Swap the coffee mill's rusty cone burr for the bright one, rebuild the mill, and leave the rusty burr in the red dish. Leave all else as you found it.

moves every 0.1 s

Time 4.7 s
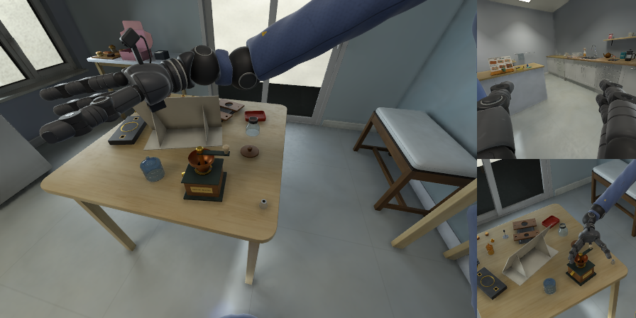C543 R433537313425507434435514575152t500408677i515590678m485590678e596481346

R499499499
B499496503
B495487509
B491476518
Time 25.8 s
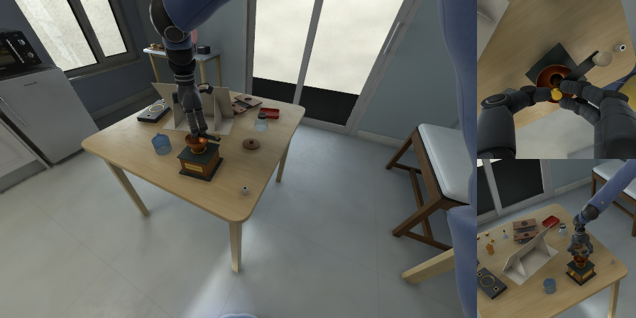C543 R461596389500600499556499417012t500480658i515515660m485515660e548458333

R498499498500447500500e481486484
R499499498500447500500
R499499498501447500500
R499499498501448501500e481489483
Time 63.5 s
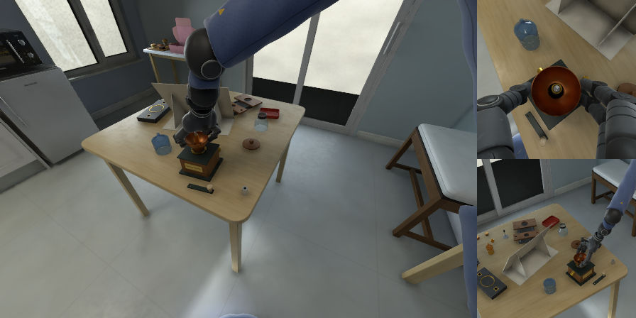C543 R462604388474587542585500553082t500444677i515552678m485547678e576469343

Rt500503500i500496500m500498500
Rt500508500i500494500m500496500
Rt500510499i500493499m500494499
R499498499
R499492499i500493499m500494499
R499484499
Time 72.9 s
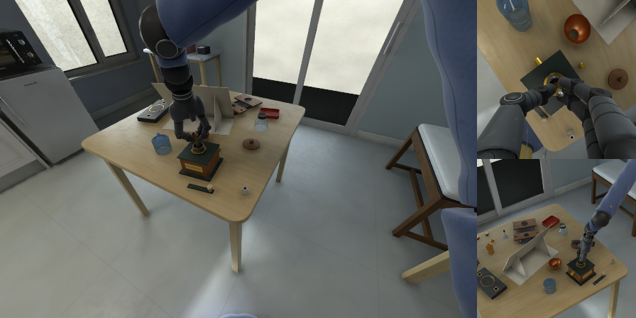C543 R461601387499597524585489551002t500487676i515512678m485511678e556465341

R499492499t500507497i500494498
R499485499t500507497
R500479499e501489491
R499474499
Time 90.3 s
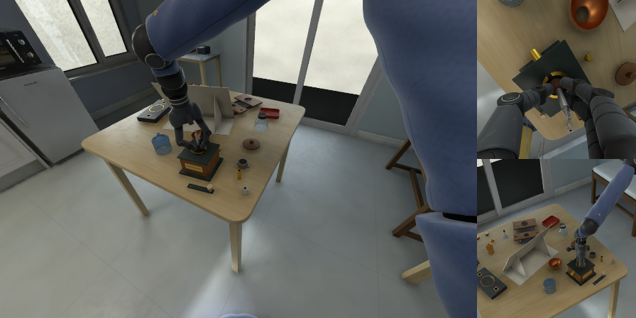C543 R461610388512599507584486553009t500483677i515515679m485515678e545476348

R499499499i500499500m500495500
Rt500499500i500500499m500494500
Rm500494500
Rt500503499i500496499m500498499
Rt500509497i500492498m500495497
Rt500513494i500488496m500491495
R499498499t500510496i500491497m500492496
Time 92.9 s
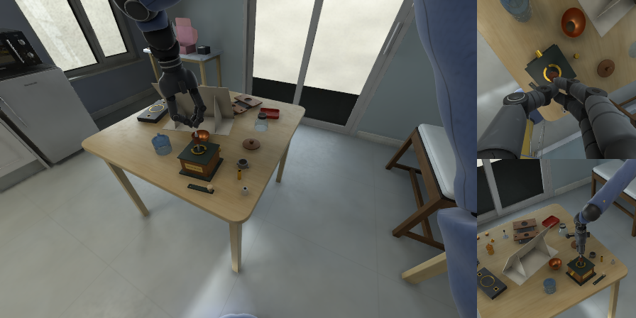C543 R461585388512599507584486553000t500492675i515505677m485505677e547462337

Rt500479502i500517501m500521501
Rt500480501i500520501m500521501
hold
Rt500495500
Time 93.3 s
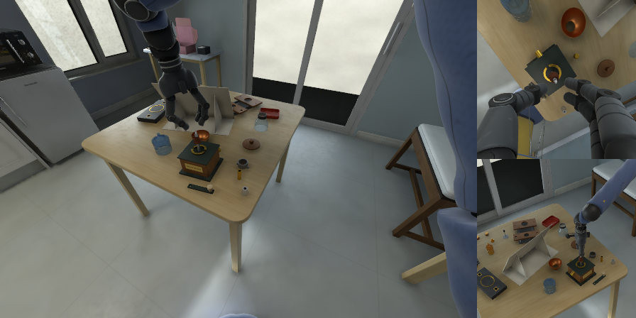C543 R461585388512599507584486553029t500473677i515524678m485525678e547462337

hold
hold
hold
R499509499
R499519499t500504500i500496500m500496500
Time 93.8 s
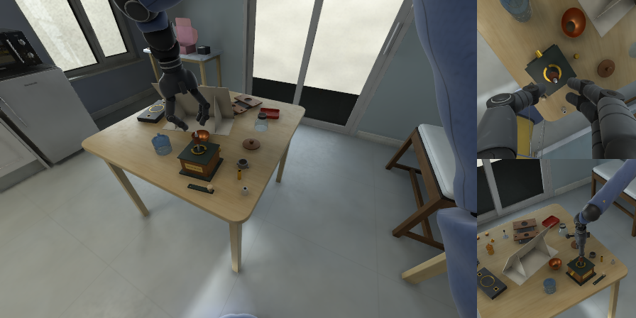C543 R461586388512599507584486553037t500470677i515529678m485529678e547463338

R499526500t500503499i500498500m500498500
R499527499t500511497i500493498m500492498
R499523499t500502500i500499500m500498500
R499517498t500509497i500493498m500493498
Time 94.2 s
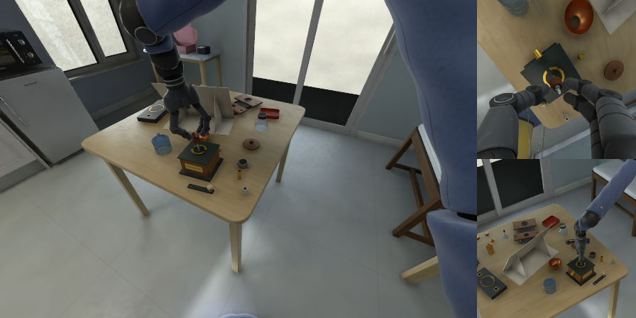C543 R461598388512599507584486553024t500477675i515524677m485523677e546469343

R499508499t500497502i500501501m500501501
R499502499
Rt500495502
Rt500503501i500498501m500497501
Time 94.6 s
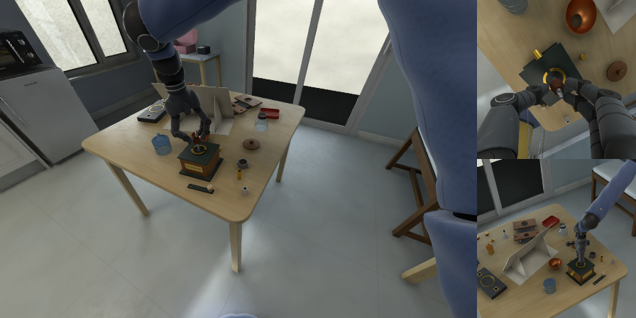C543 R461600388512599507584486553027t500475677i515524678m485524678e546470344

Rt500505500i500496500m500496500
Rt500505500m500495500
Rt500506500i500495500m500495500
Rt500505500i500496500m500495500
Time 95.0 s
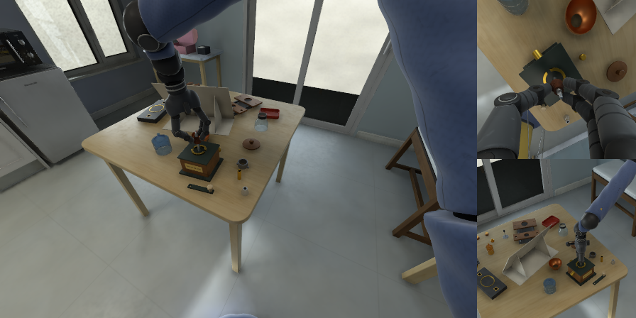C543 R461600388512599507584486553017t500480677i515520678m485519678e546470344

Rt500505500i500496500m500495500
Rt500505500i500495500m500495500
Rt500500499m500495500
Rt500500499i500495500m500499499
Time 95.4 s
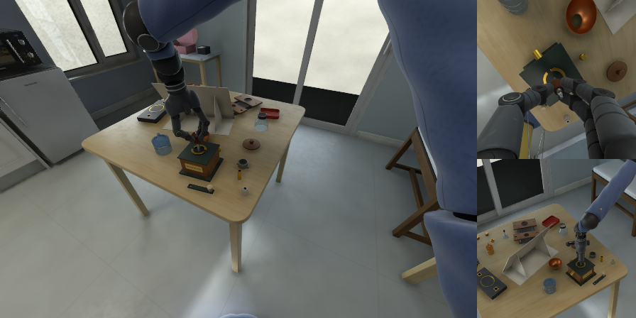C543 R461600388512599507584486553009t500484677i515516678m485515678e546470344

Rt500502499i500499500m500499499
Rt500512496i500495497m500493497
Rt500519492i500489495m500487495
R499499499500501500500
R499498499500505500500t500516493
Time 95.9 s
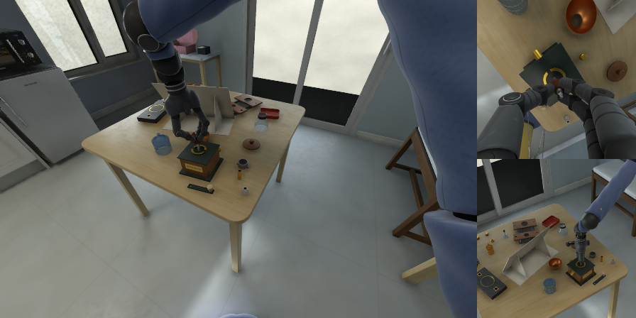C543 R461600388512599507584486552005t500486676i515514678m485513678e546470344

R499498499500510500500i500489495
R499497500500513500500t500516493i500488495m500488495
R499495500500515500500t500517492i500487494m500487494
R500493500501516499500t500518491i500486494m500486494
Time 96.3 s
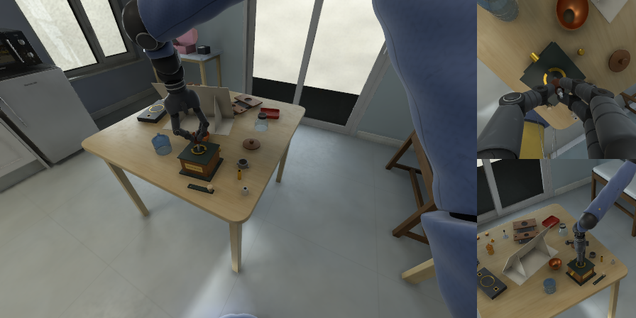C543 R461600388513599505592486536004t500487676i515514677m485512677e546472345

R500492500501516499500t500520490i500484493m500485493
R499492500500514500500t500522489i500484493m500485493
R499492500500512500500
hold
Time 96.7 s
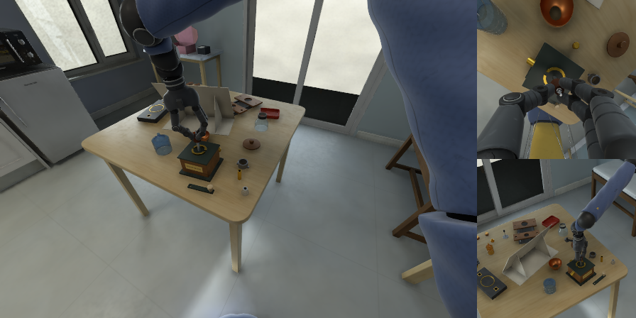C543 R460598388514599502598486516003t500487676i515514677m485512677e546474346

R500496499500502500500
hold
hold
R500495499501507500500
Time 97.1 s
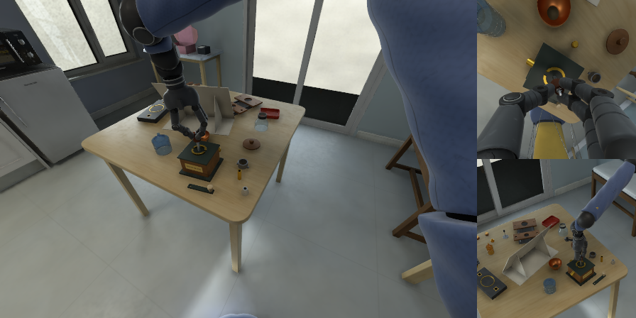C543 R461598388514599501598486514003t500487676i515514677m485511677e546474347

R500493500501513500500
R500493500500516500500e496502501
R500492500500516499500e493496496
R500491500500516499500e493493494
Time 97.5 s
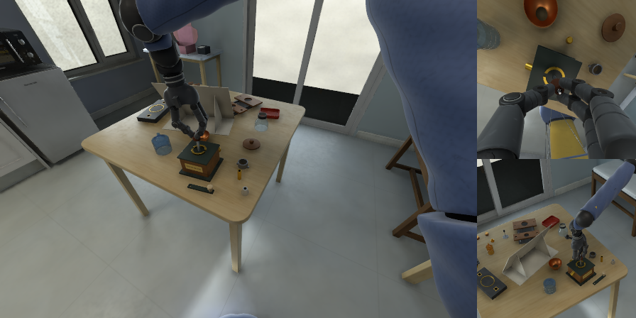C543 R460596388514599499599486492003t500487676i515514677m485511677e545474346

R500491500500516500500e496496497
R500492500500516500500e500501501
R500493500500515500500
R500494499500510500500
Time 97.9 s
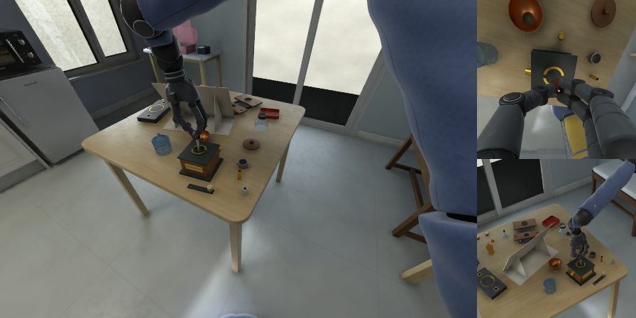C543 R461594388513599495594486469003t500487676i515514677m485511677e545474346

hold
hold
hold
R500495499t500521490i500483492m500485494
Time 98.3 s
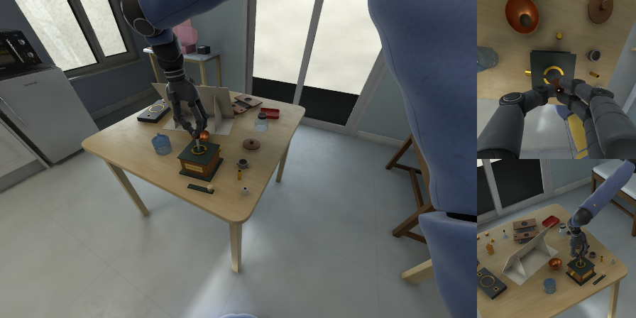C543 R461594388513599495593486466003t500487676i515514677m485511677e546474346

R500493499
R499492499
R499491499
R500491499e494494494
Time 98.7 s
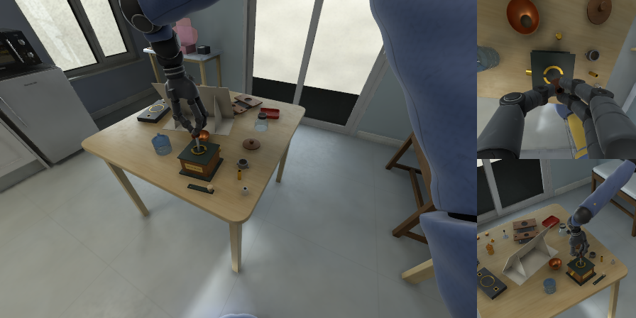C543 R461592388513599495593486466003t500487676i515514677m485511678e546473346

R500490499e493490491
R499487498e493488490
R499486499e493488490
R500485499
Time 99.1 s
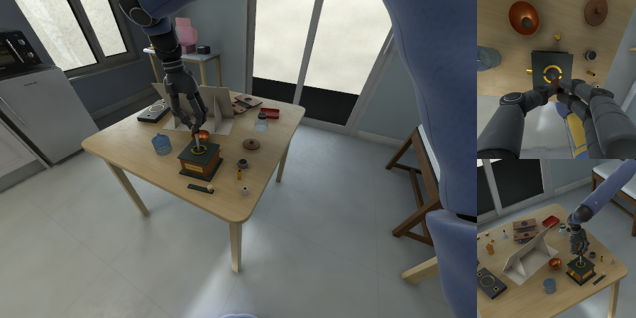C543 R461587389513599495593486466003t500487676i515514677m485512678e544468341

R499487498t500518491i500485493m500486494
R499493499t500514494i500488495m500490496
Rt500516493i500486494m500488495
Rt500518491i500485493m500486493
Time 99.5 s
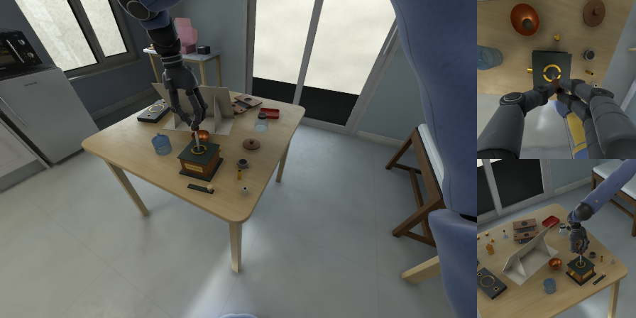C543 R461585389513599495593486466003t500487676i515514677m485512678e544466340

Rt500521490i500483492m500484493
R499497499
R500490500t500520490
R502482502501499499500
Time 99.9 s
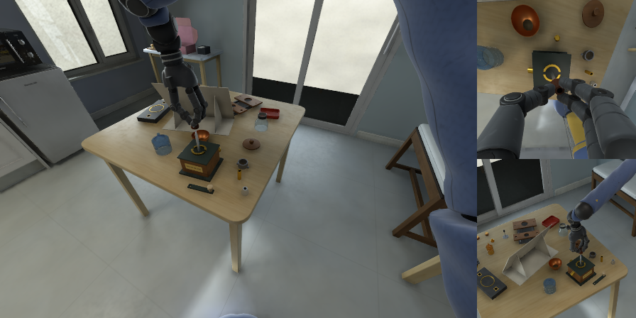C543 R461583389513599495593486466003t500487676i515514677m485512678e544465339

R507476509501498499500
R513476517502498499500
R523484528502497500500
R530492537502496500500
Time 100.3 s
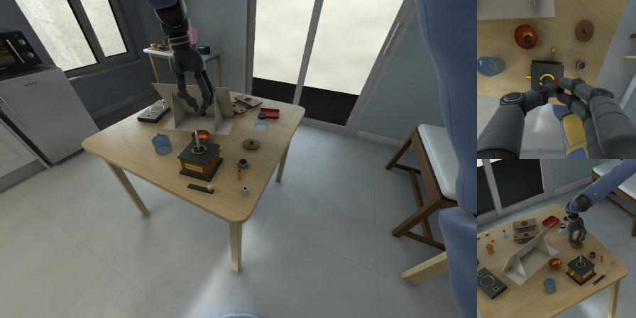C543 R467575397514599498594486469003t500487676i515514677m485512678e545461336

R533497541502497499500
R533498542503497499500
R532498541504496499500
R533497541504496499500
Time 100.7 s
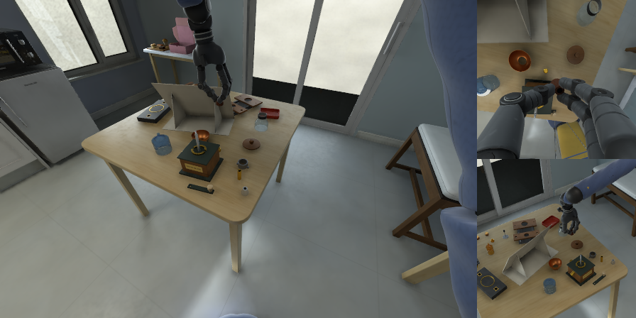C543 R483574418515599502596486475003t500487676i515514677m485512678e549462337

R533497541503497499500e500505505
R533497541503497499500
R532497541504496498500e505514512
R533497542504496498500e508520517
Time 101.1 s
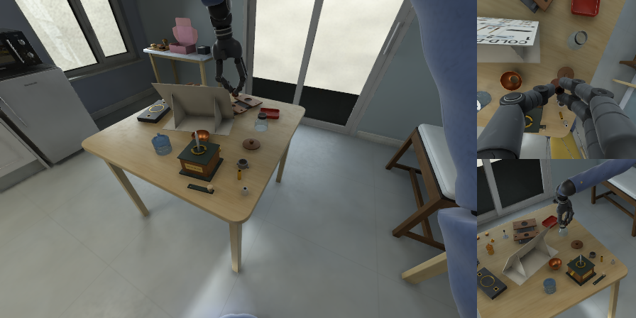C543 R498573436516599507597486479003t500487676i515514677m485512678e551465340

R534498541503497499500
R534498541503497499500
R532497541504496499500e502519515
R532497541504496499500e503524518
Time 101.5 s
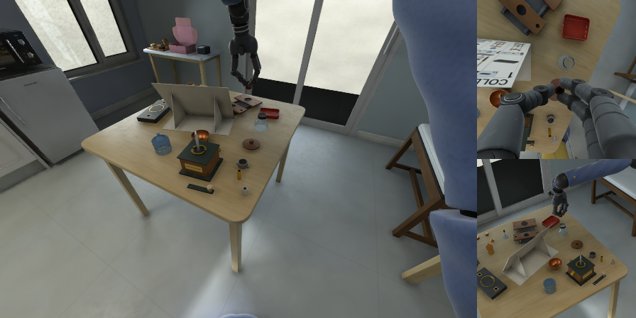C543 R513573455516598511598486484003t500487676i515514677m485512678e553471345

R534497542503497499500e500525517
R533498542503497499500e495525517
R532499541504496498500e496530520
R533501541504496498500e495534520
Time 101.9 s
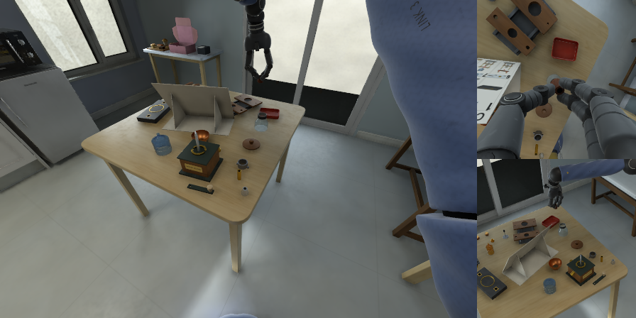C543 R528573474516597515598485489003t500487676i515514677m485512678e552482352

R532508540504496499500e494536521
R530515538504496499500e495541522
R527525535504496499500e498545523
R523534530504496499500e502545522
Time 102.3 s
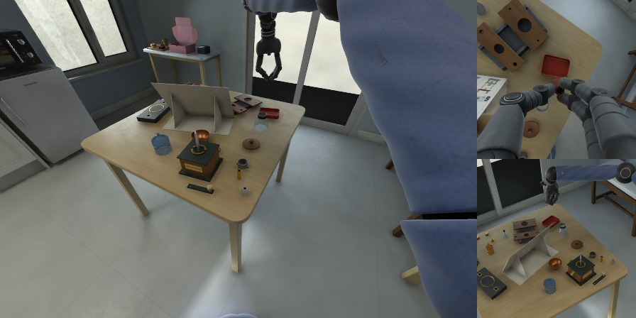C543 R540580488516597519599485493003t500487676i515514677m485512678e551497360

R517542523504497499500e509543519
R512548515503497499500e514540516
R507551508503497499500e519537514
R502552503503498499500e520534511
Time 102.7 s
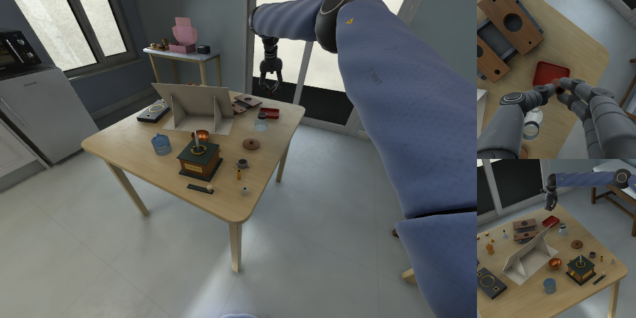C543 R546603497516596524599484498003t500487676i515514677m485512678e558512366

R500549500e518535509
R498542499502498500500e515529508
R498531498e509522506
R499520498
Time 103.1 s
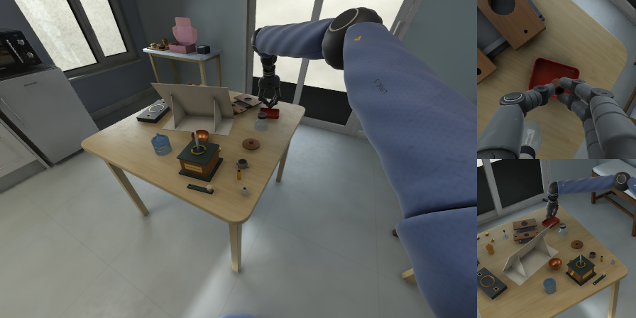C543 R546621497516595526599483499003t500487676i515514677m485512678e565521369

R499508498
hold
hold
hold
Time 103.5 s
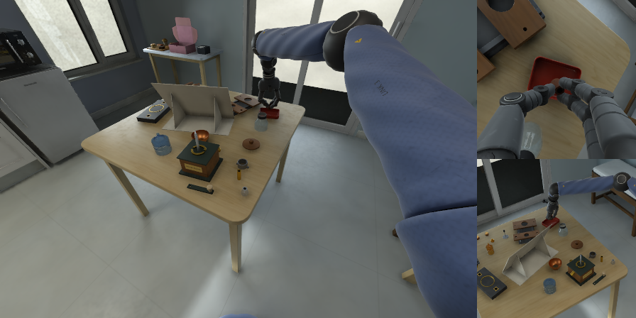C543 R546622497516595526599484499003t500487676i515514677m485512678e566522369

R500507502500500499500
R500515505
R499519504e490530506
R500516501501500499500
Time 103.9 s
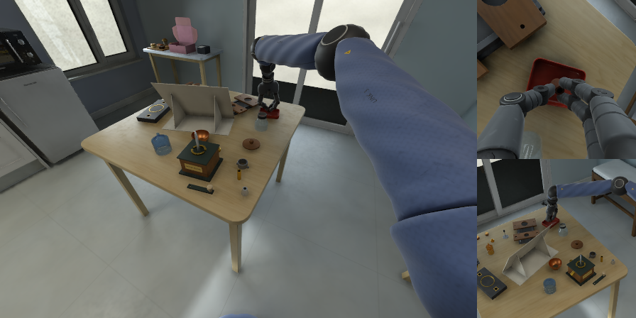C543 R547629499517595526599483500003t500487676i515514677m485512678e564528371

R501514498
R500508498
R499504498
hold
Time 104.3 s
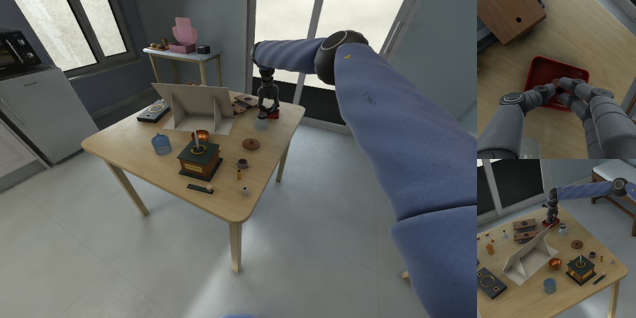C543 R547632499518595526598482499003t500488676i515514677m485512678e564531372

hold
Rt500514493i500486494m500487494
Rt500505498i500495498m500496498
Rt500499500i500501500m500501500
Rt500498500i500502500m500502500
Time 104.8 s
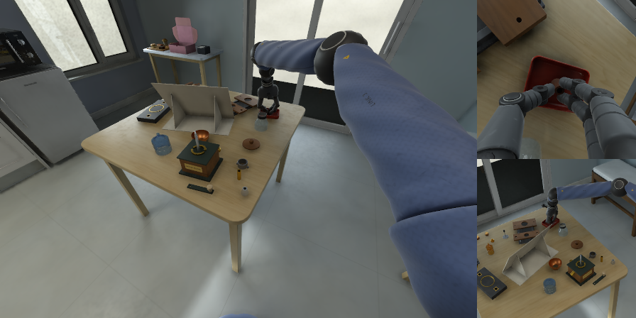C543 R547632499518595526598482499004t500486676i515514677m485512678e564532372

Rt500497500i500503500m500503500
Rm500503500
Ri500502500
hold
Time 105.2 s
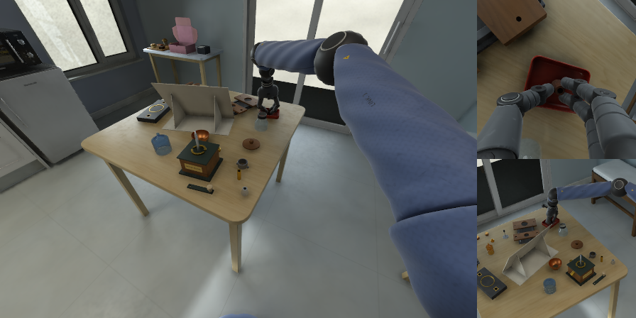C543 R547633499517595526598482499010t500484676i515517678m485515678e564532372

R500496499t500496500i500505500m500506500
R500488499t500487500i500515500m500516500
R499477498t500487500i500515500
R499464498i500508500m500509500
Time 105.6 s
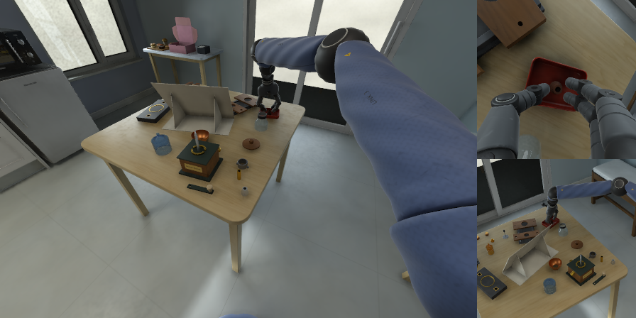C543 R547628499517595526598482500032t500474676i515528678m485527678e564529371

R500455498499499500500i500501500m500502500
R500449497
R498446494498498500500
R495451484498497500500
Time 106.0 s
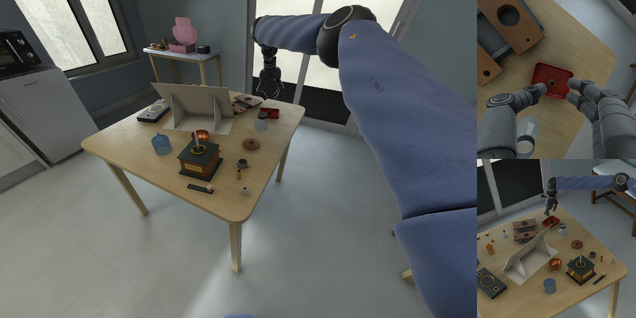C543 R547608498516595525598483502037t500470676i515530678m485530678e561519369

R492461472497497499500
R490478459497497499500e531476490
R486493450497497500500
R486502447497497500500e539481488
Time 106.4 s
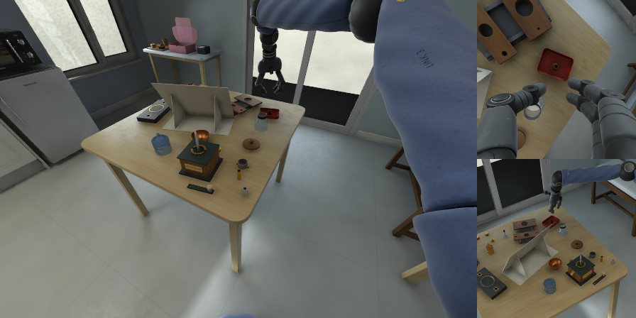C543 R542597482516596524598482507037t500470676i515529678m485530678e576505363

R485507446496497500500e530483488
R483508446496497500500e526486488
R484508446496496500500e519482487
R485508446496497500500e517484488
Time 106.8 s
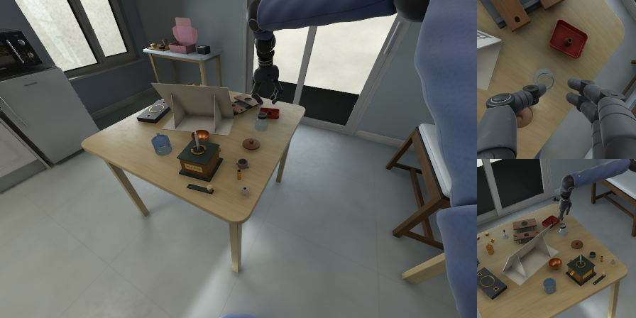C543 R536600460516596521597481513037t500470676i515529678m485529678e589495356

R484508446496497501500e517490491
R485509446496497501500
R485509446496497500500
R485508446496497500500
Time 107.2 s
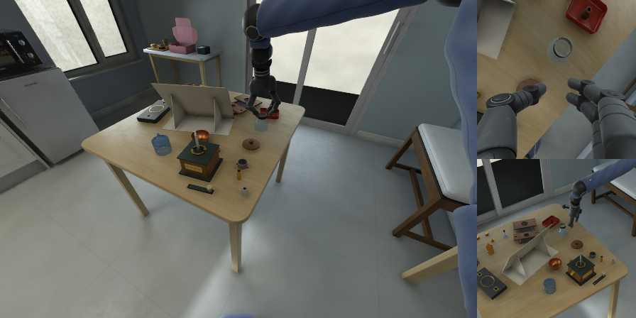C543 R530603440515597519597482517037t500470676i515529678m485529678e597490352

R484508447496497500500e509496494
R484508446496497500500e501485490
R484508446496496500500e499485491
R484507446497496500500e503493495
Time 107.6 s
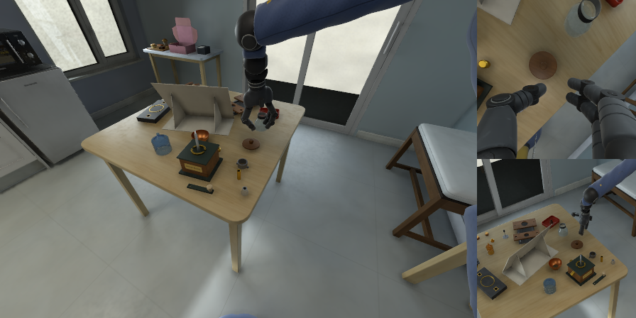C543 R524606417514598516596482523037t500470676i515529678m485529678e598484347

R485509446496497500500e504499498
R485509446496497500500e503500499
R484508446496497500500e501501500
R484508447497497500500e499501501
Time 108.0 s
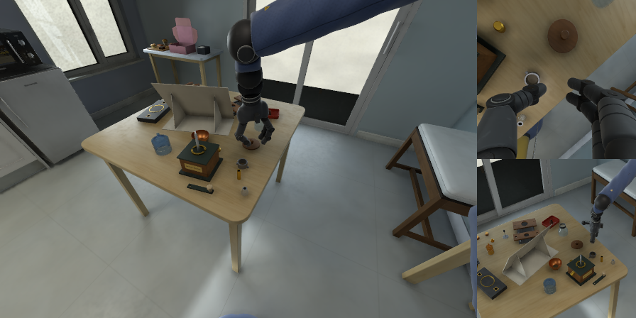C543 R517610392514598512594483529037t500470676i515529678m485529678e599482346

R484508446497497500500e497501502
R485508446496497500500e495501503
R485508447496497500500e493502504
R485510448496497500500e491504506
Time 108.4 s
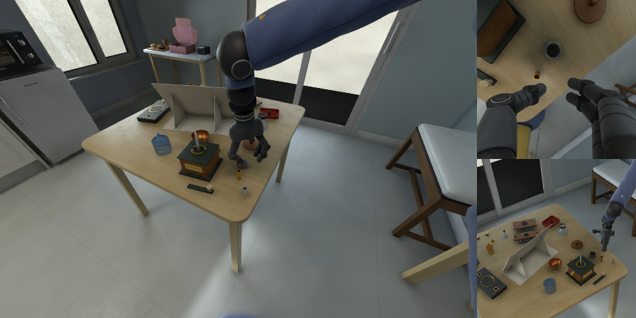C543 R511614369514599510592484534037t500470676i515529678m485529678e597482347

R485513451496497500500e488506508
R489519462497497500500
R492524475497498500500
R496523487
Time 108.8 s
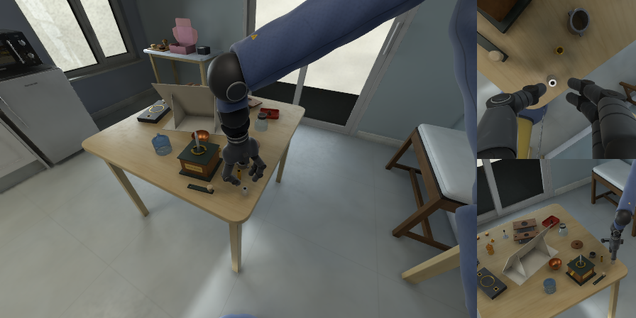C543 R507622353514599507591485539037t500470676i515529678m485529678e591485351

R498517495499499500500
R499508497
R499502498
hold
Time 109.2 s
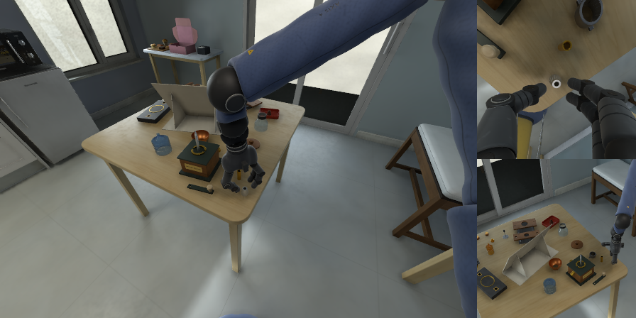C543 R506627352514599506591485540037t500470676i515529678m485529678e589489353

hold
R498506500t500503500i500497500m500496500
R498514501t500502500i500499500m500498500
R499516501t500509498i500494499m500493499
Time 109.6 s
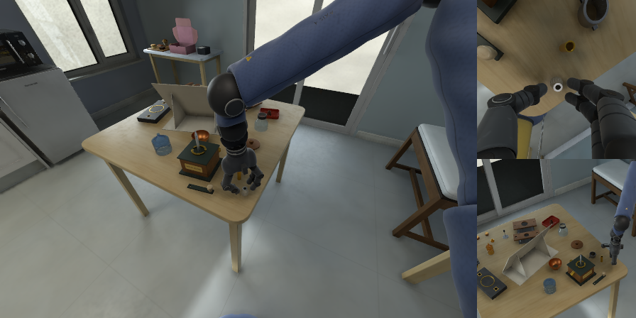C543 R506631352514599506591485540033t500472676i515528678m485527678e588491355

R500513500500501500500t500502500i500499500m500499500e500510505
R499506499t500508497i500493498m500493498e501506503
R499501499t500497501i500500501m500501501e502502501
hold
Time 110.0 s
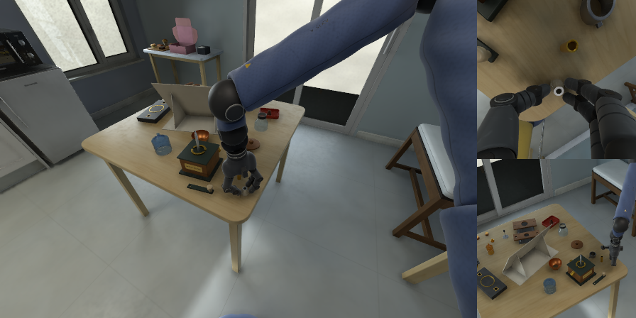C543 R506634352513599506591486539023t500478675i515523677m485523677e588493356

Rt500500502i500499501m500499501
Ri500496500m500496500
Rt500504500i500495500m500495500
Rt500505500i500496500m500495500
